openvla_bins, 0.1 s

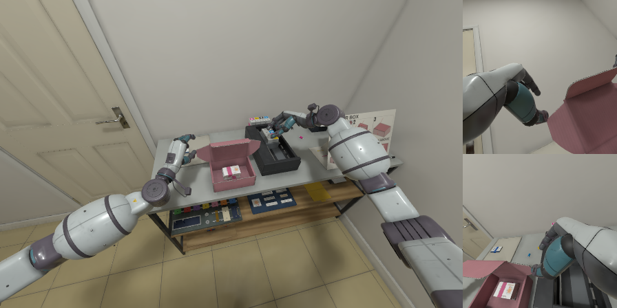R 202 -115 770, -73 55 41, -12 -69 72, 28, tips 22 25 153, 22 91 154, 8 54 93. L -173 -39 694, 28 -30 91, 0 95 31, 28, tips 21 -25 153, 22 -92 155, 9 -54 93. Base. Head 0 45. Camera 700, 0 -71 -70

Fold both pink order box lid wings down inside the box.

128 128 128 128 128 128 59 128 128 128 128 128 128 128 128 128 127 129 130 115 134 122 59 128 128 128 128 128 128 128 128 128 128 128 128 128 128
